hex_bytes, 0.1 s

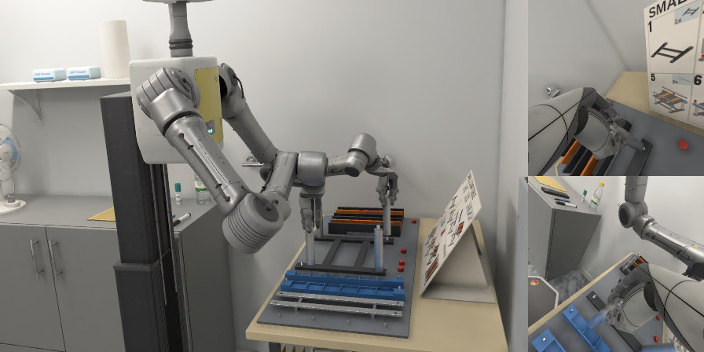R 99 509 1485, 0 100 0, 5 0 100, 15, tips 16 35 134, 27 64 136, 6 68 135, -11 61 131. L 388 528 1743, 0 100 0, -74 0 -67, 15, tips 16 -33 133, 26 -63 135, 6 -66 135, -11 -60 131. Base. Camera 687, -1 23 97, 100 6 0

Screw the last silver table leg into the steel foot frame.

8568FF806800800800FF18008008008008008008008008008008008007FD7FC802800800800FF5800800800800800800800800800800800800800800800
